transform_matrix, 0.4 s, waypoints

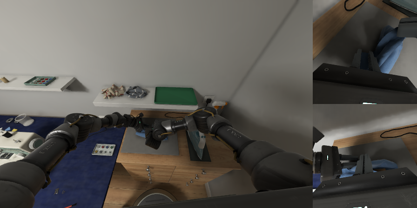R 568 -27 977, 84 -6 -54, -8 -100 0, 2. L 610 21 898, 14 -69 -71, -98 -20 -1, 21. Base. Head -5 45. Camera 131 -7 1645, 70 -6 -71, -9 -100 0
right matrix: 0.543 -0.076 0.836 0.568 -0.040 -0.997 -0.065 -0.027 0.839 0.002 -0.545 0.977; gripper: 0.002
left matrix: 0.135 -0.981 0.142 0.610 -0.693 -0.196 -0.694 0.021 0.708 -0.005 -0.706 0.898; gripper: 0.021
base: 0.000 0.000 0.000
head: -0.087 0.787

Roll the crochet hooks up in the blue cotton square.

right matrix: 0.554 -0.076 0.829 0.568 -0.041 -0.997 -0.064 -0.027 0.831 0.002 -0.556 0.977; gripper: 0.003
left matrix: 0.136 -0.981 0.141 0.605 -0.694 -0.196 -0.693 0.019 0.707 -0.004 -0.707 0.889
